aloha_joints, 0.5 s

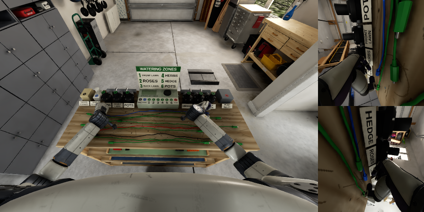R joints 18 28 -38 97 -28 -90 21, 533 -344 906, -7 -78 -62, 100 -9 0, 15, tips 17 26 106, 17 68 108, 6 43 74, -10 40 66, -21 39 60. L joints 3 39 -21 104 -18 -61 6, 537 417 909, 22 76 -62, -96 28 0, 9, tips 17 -29 106, 18 -64 108, 7 -43 74, -10 -40 66, -22 -39 59. Torso joints 819. Base. Head 0 53. Camera 124 0 1522, 60 0 -80, 0 -100 0
[0.051, 0.684, -0.374, 1.818, -0.313, -1.063, 0.104, 0.10, 0.017, -0.029, 0.106, 0.018, -0.064, 0.108, 0.007, -0.043, 0.074, -0.010, -0.040, 0.066, -0.022, -0.039, 0.059, 0.308, 0.488, -0.659, 1.695, -0.481, -1.575, 0.365, 0.16, 0.017, 0.026, 0.106, 0.017, 0.068, 0.108, 0.006, 0.043, 0.074, -0.010, 0.040, 0.066, -0.021, 0.039, 0.060, 0.819, 0.000, 0.000, 0.000, -0.001, 0.926]

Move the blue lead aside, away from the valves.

[0.068, 0.645, -0.393, 1.742, -0.355, -1.016, 0.124, 0.09, 0.017, -0.029, 0.106, 0.017, -0.065, 0.108, 0.007, -0.043, 0.074, -0.010, -0.040, 0.065, -0.021, -0.039, 0.059, 0.295, 0.470, -0.675, 1.622, -0.512, -1.523, 0.413, 0.11, 0.017, 0.031, 0.106, 0.017, 0.063, 0.108, 0.006, 0.043, 0.074, -0.010, 0.040, 0.067, -0.021, 0.039, 0.060, 0.819, 0.000, 0.000, 0.000, -0.001, 0.926]
